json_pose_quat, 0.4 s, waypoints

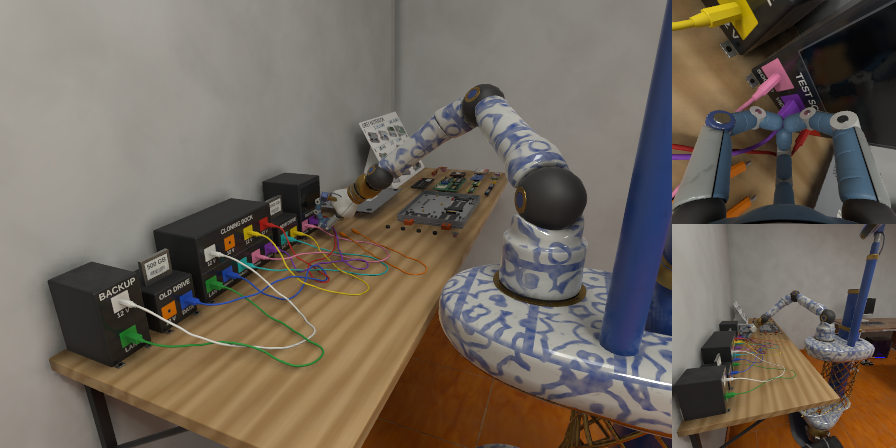R 677 -273 42, 78 0 -62, 30 -87 39, 4, tips 0 -11 132, 7 4 131, -9 5 132. Base. Camera 41 841 494, 43 -83 -34, -89 -45 -4
{"arm": {"position": [0.677, -0.273, 0.042], "rotation": [0.112, 0.870, 0.229, 0.421], "gripper": 0.004, "thumb": [0.000, -0.011, 0.132], "index": [0.007, 0.004, 0.131], "middle": [-0.009, 0.005, 0.132]}, "base": [0.000, 0.000, 0.000]}

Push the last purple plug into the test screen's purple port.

{"arm": {"position": [0.684, -0.270, 0.040], "rotation": [0.112, 0.870, 0.230, 0.422], "gripper": 0.000, "thumb": [0.000, -0.005, 0.130], "index": [0.004, 0.002, 0.129], "middle": [-0.001, 0.000, 0.129]}}
